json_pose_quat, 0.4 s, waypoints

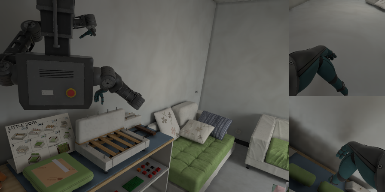R 559 -251 369, -3 2 -100, 83 56 -1, 72, tips 15 4 125, 21 90 126, 4 90 125, -12 91 122. L 530 -138 912, 67 51 -54, -71 65 -27, 96, tips 15 12 123, 21 -106 124, 4 -106 125, -13 -107 122. Base. Camera -1055 -117 864, 92 -31 -25, -30 -95 9
{"right": {"position": [0.559, -0.251, 0.369], "rotation": [0.018, -0.470, -0.882, -0.002], "gripper": 0.072, "thumb": [0.015, 0.004, 0.125], "index": [0.021, 0.090, 0.126], "middle": [0.004, 0.090, 0.125], "ring": [-0.012, 0.091, 0.122]}, "left": {"position": [0.530, -0.138, 0.912], "rotation": [0.472, -0.413, 0.775, 0.078], "gripper": 0.096, "thumb": [0.015, 0.012, 0.123], "index": [0.021, -0.106, 0.124], "middle": [0.004, -0.106, 0.125], "ring": [-0.013, -0.107, 0.122]}, "base": [0.000, 0.000, 0.000]}

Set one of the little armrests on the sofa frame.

{"right": {"position": [0.597, -0.244, 0.369], "rotation": [0.014, -0.471, -0.882, -0.003], "thumb": [0.015, 0.003, 0.125]}, "left": {"position": [0.529, -0.138, 0.912], "rotation": [0.472, -0.413, 0.775, 0.077]}}
